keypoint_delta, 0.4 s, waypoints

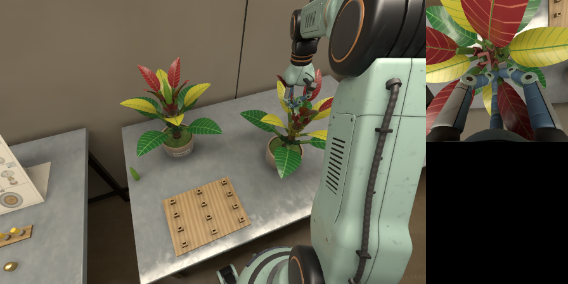R 285 474 530, 14 98 -14, -90 19 38, 4, tips 0 -5 145, 11 5 145, -11 5 145. Base. Head -20 53. Camera 811, 0 80 60, 100 0 0

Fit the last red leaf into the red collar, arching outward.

R512512489488504515493500506t500505497i490496495m509495495 B500500500
